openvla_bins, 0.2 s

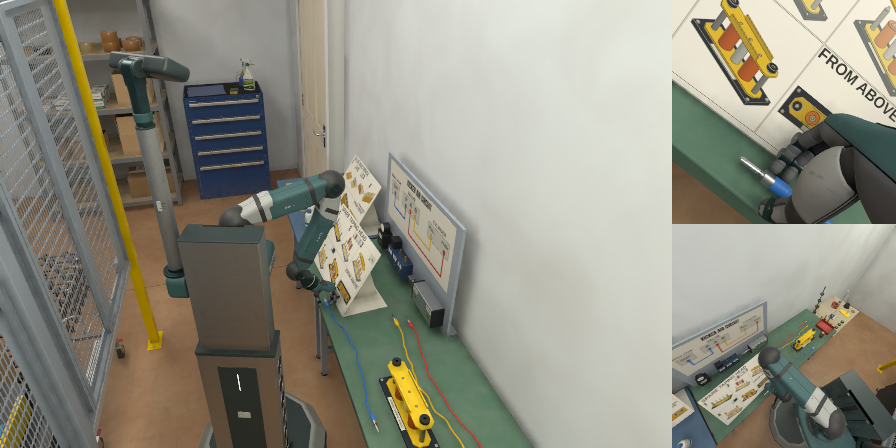R -41 314 1841, 0 81 58, 96 -16 21, 26, tips 14 26 125, 24 66 126, 6 67 125. Base. Camera 1234, 0 -86 -52

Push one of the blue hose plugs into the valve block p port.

128 128 128 128 129 127 43 128 132 128 128 123 128 128 124 128 128 128 128
